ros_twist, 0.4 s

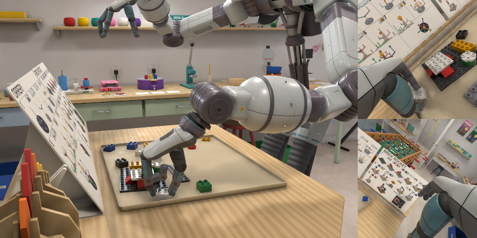R 650 -300 427, 0 0 -100, 100 0 0, 119, tips 21 -14 152, 30 130 154, 6 130 155. L 762 405 31, 0 0 -100, -92 38 0, 12, tips 21 -36 153, 24 -81 155, 9 -55 84. Camera 1064 1140 390, -42 -88 -22, -90 43 -1

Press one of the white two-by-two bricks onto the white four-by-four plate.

right_twist: {linear: {x: 0.000, y: 0.000, z: 0.000}, angular: {x: 0.00, y: 0.00, z: 0.00}}
right_gripper: {position: 0.119}
right_thumb: {thumb_x: 0.000, thumb_y: 0.000, thumb_z: 0.000}
right_index: {index_x: 0.000, index_y: 0.000, index_z: 0.000}
right_middle: {middle_x: 0.000, middle_y: 0.000, middle_z: 0.000}
left_twist: {linear: {x: 0.000, y: 0.000, z: 0.014}, angular: {x: 0.00, y: 0.00, z: 0.00}}
left_gripper: {position: 0.000}
left_thumb: {thumb_x: 0.001, thumb_y: -0.002, thumb_z: 0.000}
left_index: {index_x: 0.000, index_y: 0.000, index_z: 0.000}
left_middle: {middle_x: 0.000, middle_y: 0.000, middle_z: -0.008}
